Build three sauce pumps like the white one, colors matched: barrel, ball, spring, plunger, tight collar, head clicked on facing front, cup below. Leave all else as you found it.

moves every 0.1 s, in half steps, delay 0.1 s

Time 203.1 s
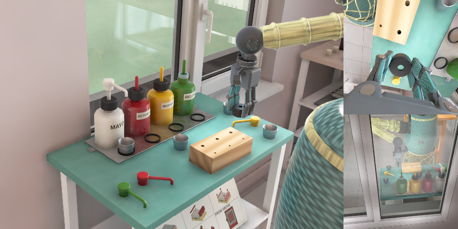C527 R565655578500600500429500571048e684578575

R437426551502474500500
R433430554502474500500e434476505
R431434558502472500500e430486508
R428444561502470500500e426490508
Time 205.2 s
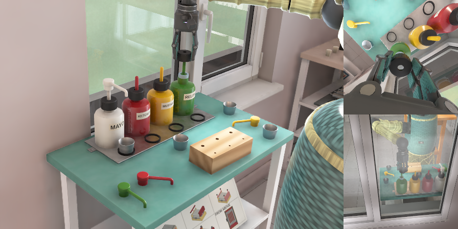C527 R519628620500600500401500511048e633575579

R503536504e505520509
R502528500
R500524498
R500526498
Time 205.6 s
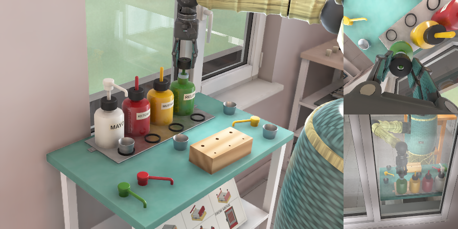C527 R520636621500600500401500511048e633578580

R500530498
R500530500
R500526500
R500520498
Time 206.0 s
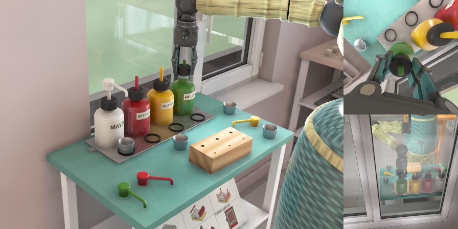C527 R520642621500600500401500511048e633580581

R500516498
R500510498
hold
hold
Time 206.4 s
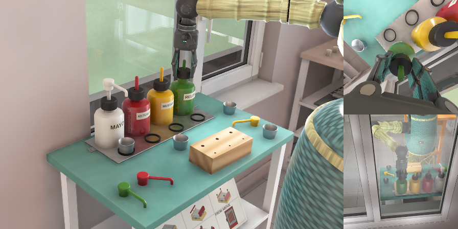C527 R520645621499600500401499511048e634581582

R500510498500544500500e498502500
R500510498500588500500e495492497
R498510502500608498500e493484493
R502502502498608498500e489476491
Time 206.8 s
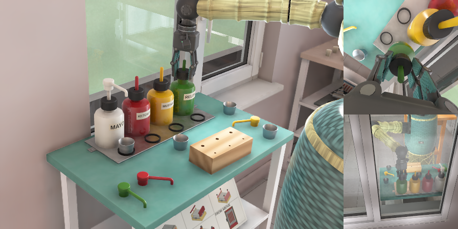C527 R519646621498600501409498541049e634581581

R502502502498608500500
R502502502498610498500e490476489
R502502502498610500500
R502502500498610500500e492478489
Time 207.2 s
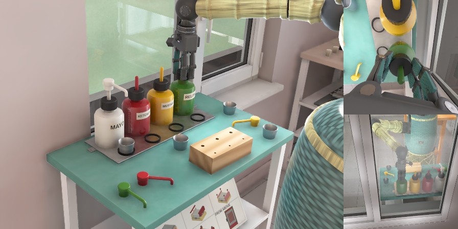C527 R519646621499600501466499594048e632575579

R502504500498608500500
R502504500498608500500e490478487
R502504502498610500500
R504504501498610500500e490476487
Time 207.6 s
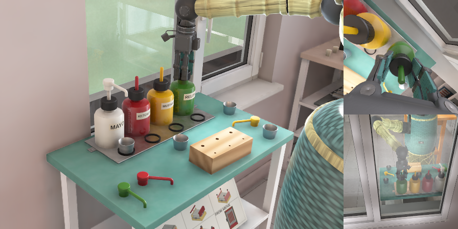C527 R519646621500600501544499590048e630569576

R504504499498610502500
R504504499498610502500e490474485
R504504499498608502500
R504504499498608502500e487472482
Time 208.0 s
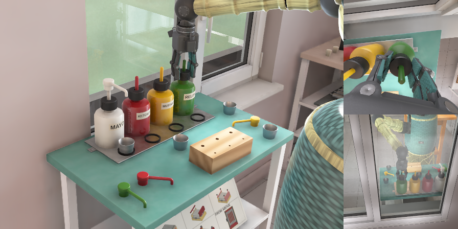C527 R519646621500600501595499531048e627563572

R504504499498610502500
R504504499498610502500e483470478
R504504499500608502500e483472480
R504504501500608502500
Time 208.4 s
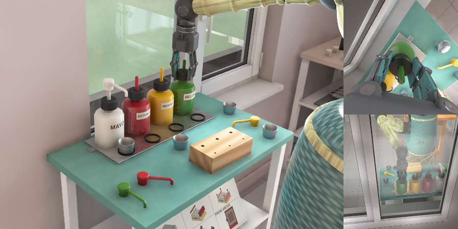C527 R519646621500600500588500453048e623557568

R504504501500610502500e476466471
R504504501500610500500e473468469
R504504501502610500500e469468468
R504504501502602498516
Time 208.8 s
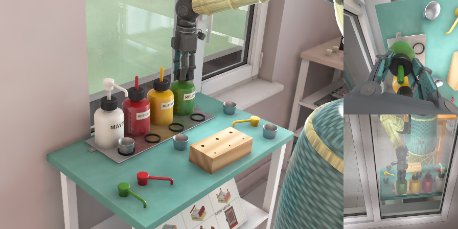C527 R519646621499600500528500404048e618550562

R504504501500562498500
R504504501502514500500
R500498500502458500500e516510514
R498496498502414500500
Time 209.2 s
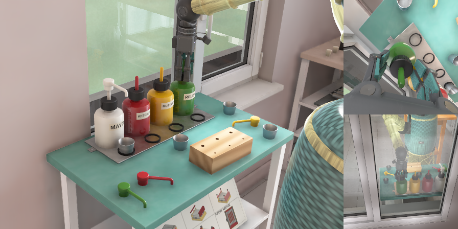C527 R520647621499600500482500402064e614546557

R498500500500394500500e533532534
R500502500500392500500
R500500500500392500500e529536532
R498498498500392500500
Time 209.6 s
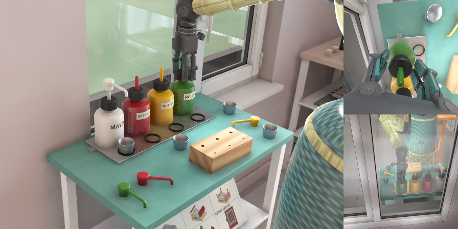C527 R520647621499600500550500414064e620552564

R500500500500392500500e524536529
R500500500500392500500
R500500498500392500500e520534526
R498498498502392500500
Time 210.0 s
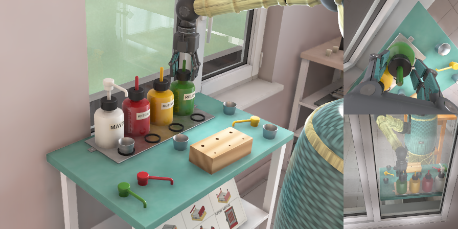C527 R520646621500600500597500476064e625559569

R500500498502392500500e517532522
R500500498500392500500
R500502500500392498500e513536520
R498500500500394500500
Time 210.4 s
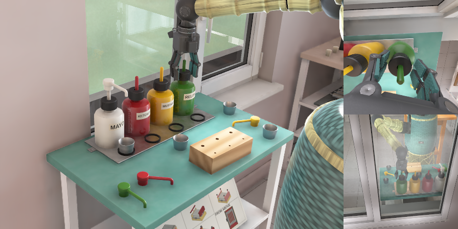C527 R520646621500600500584500554064e629566574

R500500500500394500500e510530517
R500498498502392500500
R500500498502392500500e508526513
R498498500500392500500
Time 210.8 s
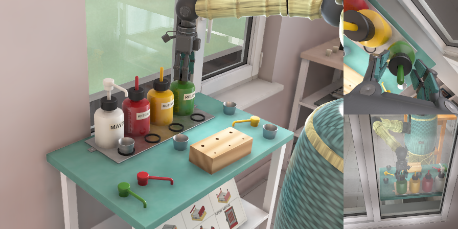C527 R520646621500600500521500598064e631572577

R500500500500392498500e506530513
R500500500500392500500
R500500498500392500500e506526511
R500498498502392500500
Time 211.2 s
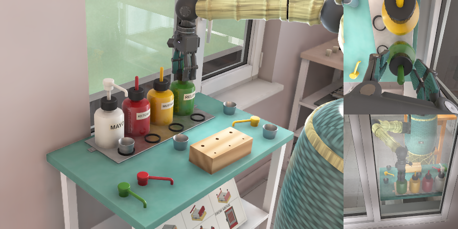C527 R520646621500600500444500583064e633578580

R498500498502392500500e505522509
R500500500500400500478
R500500500500438500500
R500500498500488500500
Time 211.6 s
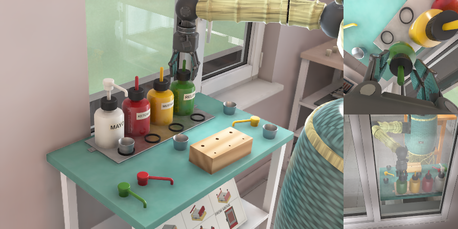C527 R520646621500600500402500519062e634582582

R500500498500544498500e497496496
R500500498500586500500
R500500498500606500493e497482492
R500500498498610500504
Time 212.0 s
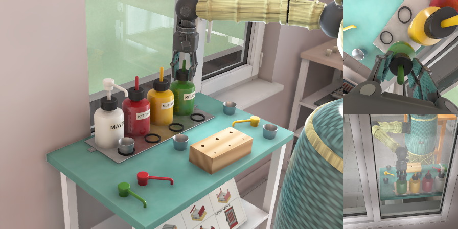C527 R520646621499600500409499541048e634581581

R500502498498610500500e495478491
R500502498500608500500
R500502500500608500500e492476489
R500502500498608500500
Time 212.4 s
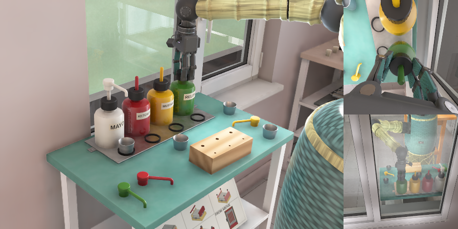C527 R520646621500600500466499594048e632576579

R500502500498608500500e492476489
R500502500500608500500
R500502502500608500500e490476487
R500502502498608500500
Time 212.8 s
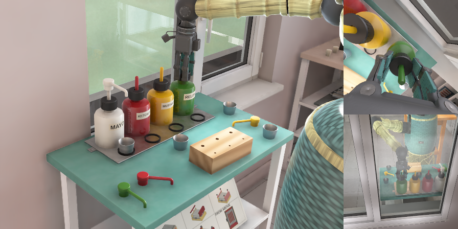C527 R520646621500600501544500590048e630570576

R500502502498608500500e488476486
R500502502500608500500
R501502504500608500500e487472482
R503502504500610500500
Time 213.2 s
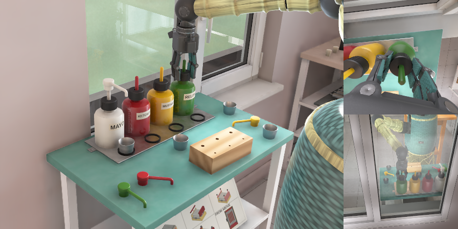C527 R519646620500600500595500531048e627564573

R503502504500610502500e485470480
R503502504500608500500
R505502503500608500500e483470476
R505502503502608500500
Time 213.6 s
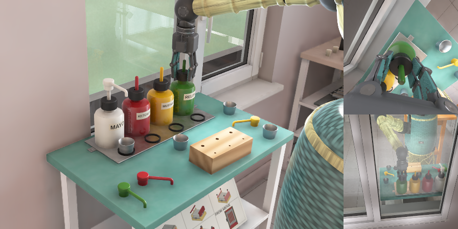C527 R519647620500600499588500453048e623557568

R506502503502608500500e478468473
R506504503502610500500
R506504503500610498500e469468468
R506504503500600498500
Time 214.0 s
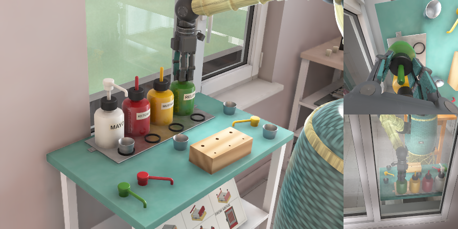C527 R519647621499600500527500404048e618551562

R506502501500564498500
Re495494495
R508502501500504498500
hold
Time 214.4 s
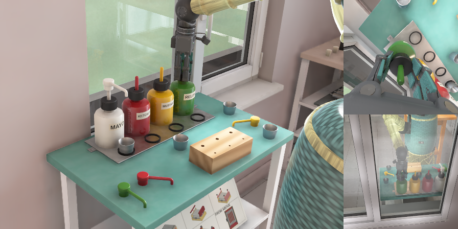C527 R519647621499600500479500402048e614547558

hold
R500498500500500500500
hold
hold
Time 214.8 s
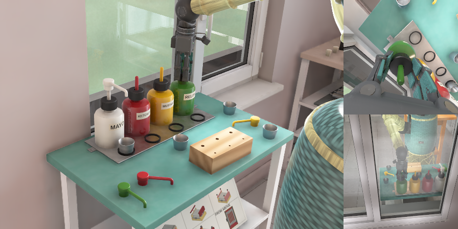C527 R519647621499600500478500402048e614547558

hold
R500500500500500500500
hold
hold
hold
R500500500500500500500
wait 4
R502502500500496498516
R506502501500486498500
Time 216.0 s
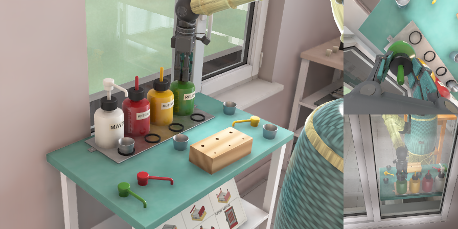C527 R519647621499600500478500402048e613547558

R506502501500450498500
R502500500500414500500e530526528
R500500500500396500500
R500500500500392500500e533534532
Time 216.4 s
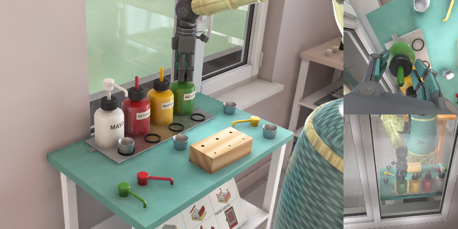C527 R519647621500600500522500403064e617549561

R498498498500392500500
R498500498500392500500e527534531
R498500500500392500500
R500502500500392500500e524534525
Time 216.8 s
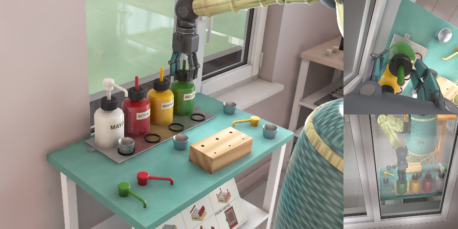C527 R519647621500600500586500449064e623556567

R498500498500392500500
R498500498500392500500e519534522
R498498498500392500500
R500500500500392500500e517532520
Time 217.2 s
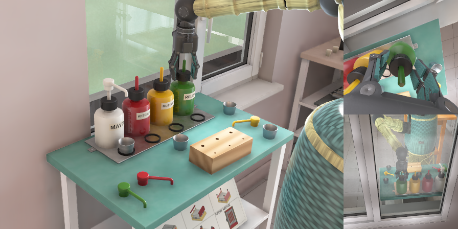C527 R519647621500600500597500526064e627563572

R500498500500392500500
R500500498502392500500e513532518
R498500498502392500500
R498500500500394500500e508530515
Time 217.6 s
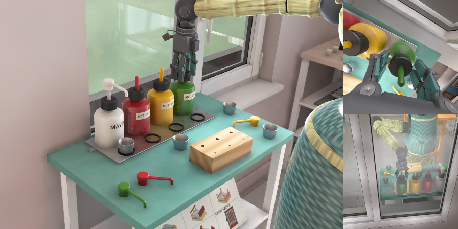C527 R519647621500600501548500588064e630570576

R498498500500394500500
R500500500500392500500e508528513
R500500498500392500500
R500500498500392500500e506526511
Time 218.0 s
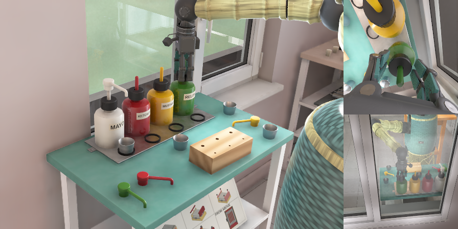C527 R519647621500600500471500596064e632575579

R498500498502392500500
R498500498502392500500e503524510
R498498500502392500500
R500500500500400498478e503522508
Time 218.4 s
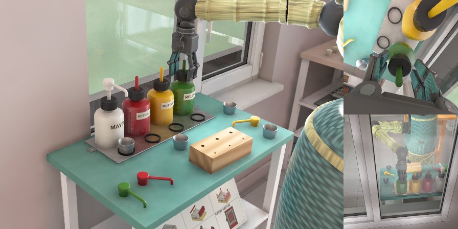C527 R519647621500600500411500545064e633580581

R500498500500440500500
R500500498500488500500
R496502499500544502500
R496502499500586502500e497488496
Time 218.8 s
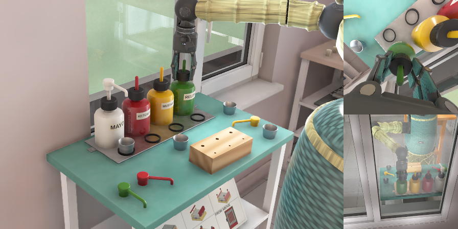C527 R519647621500600500401500516048e633583582

R496502499500606500493
R496502501500610502504e495480493
R496502501500610502500
R496502501500610502500e495478491
